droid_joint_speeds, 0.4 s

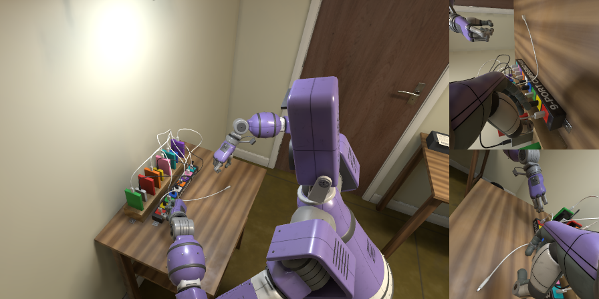R joints 78 73 -58 102 107 -59 -52, 463 -270 120, 1 3 -100, 35 94 3, 16, tips 17 25 107, 17 68 108, 7 44 74, -10 40 66. L joints 72 38 -62 104 42 -33 -53, 584 27 94, 81 -6 -59, 8 100 2, 17, tips 15 -31 124, 24 -63 125, 7 -63 125, -10 -40 65. Torso joints 401. Base. Camera 179 590 1049, 24 -71 -66, -92 -38 8

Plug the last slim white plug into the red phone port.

[0.00, 0.00, 0.00, 0.01, 0.00, 0.00, 0.00, 0.84, 0.000, 0.000, 0.000, 0.000, 0.000, 0.000, 0.000, 0.000, 0.000, 0.000, 0.000, 0.000, -0.05, 0.06, 0.04, 0.13, -0.05, -0.05, 0.06, 0.81, 0.002, 0.003, 0.000, 0.000, 0.000, 0.000, 0.000, -0.003, -0.002, 0.000, 0.000, 0.000, 0.000, 0.000, 0.000, 0.000]
